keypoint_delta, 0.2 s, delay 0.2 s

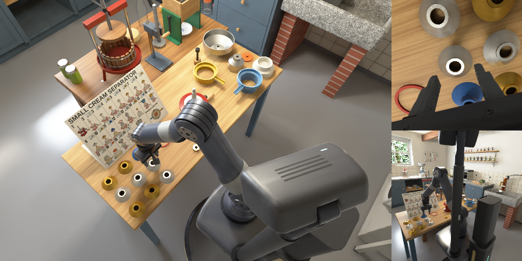R -190 1077 492, 0 100 1, -66 0 -75, 54. Base. Camera 1155, 1 86 51, 100 -1 0

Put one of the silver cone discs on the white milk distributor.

R501519499498500500498499500 B500500500
